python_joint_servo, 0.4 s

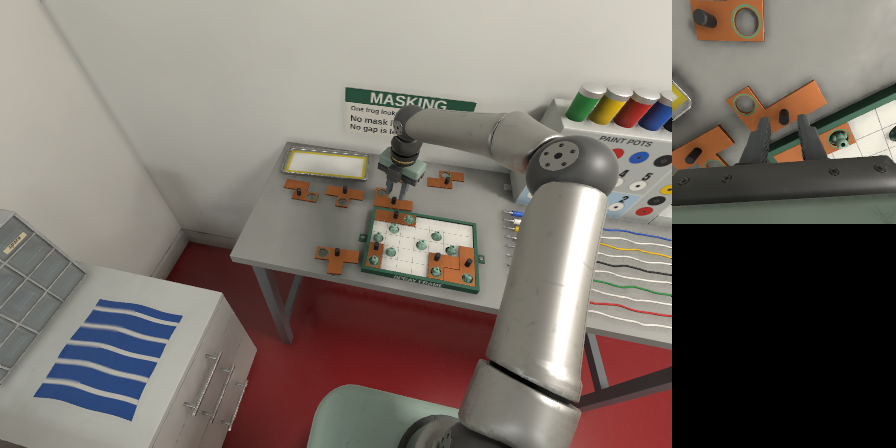R joints 16 62 52 78 -51 65 -113, 648 139 49, 0 0 -100, -42 -91 0, 30. Torso joints 499. Camera 6 166 704, 60 13 -79, 22 -98 0
arm.servo_j([0.282, 1.089, 0.915, 1.353, -0.885, 1.128, -1.964])
arm.gripper.move(0.030)
torso.move(0.499)

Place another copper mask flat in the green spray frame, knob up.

arm.servo_j([0.273, 1.115, 0.892, 1.360, -0.902, 1.093, -1.953])
